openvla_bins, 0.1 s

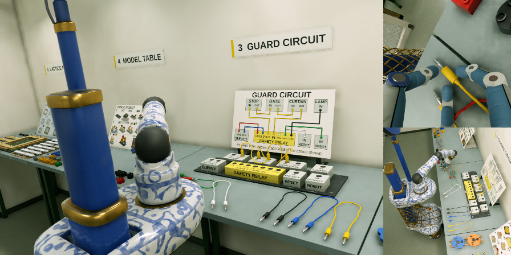R -234 240 1506, -29 91 -30, 54 41 73, 30, tips 0 -23 147, 20 12 147, -20 12 147. Base. Camera 1322, -12 -96 -24

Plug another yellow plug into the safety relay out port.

127 130 129 128 128 128 54 128 128 128 128 128 128 128 128 128 128 128 128
